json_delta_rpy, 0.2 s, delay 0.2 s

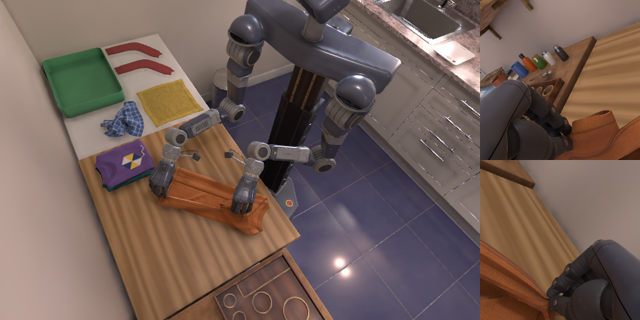R 561 -184 860, 30 11 -95, 89 33 32, 0, tips 13 42 124, 21 51 125, 2 49 126, -13 47 122, -27 49 109. L 444 85 921, 30 11 -95, -89 -33 -32, 0, tips 15 -41 125, 22 -52 126, 5 -51 126, -13 -47 122, -28 -49 109. Base. Camera 846 295 1945, -48 -27 -84, -62 78 10

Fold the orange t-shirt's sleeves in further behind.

{"right": {"position": {"x": -6.4, "y": -2.2, "z": -1.6}, "rotation": {"roll": 1.3, "pitch": -2.9, "yaw": 0.5}}, "left": {"position": {"x": -17.3, "y": -6.7, "z": -8.4}, "rotation": {"roll": 1.4, "pitch": -3.0, "yaw": -0.1}}}
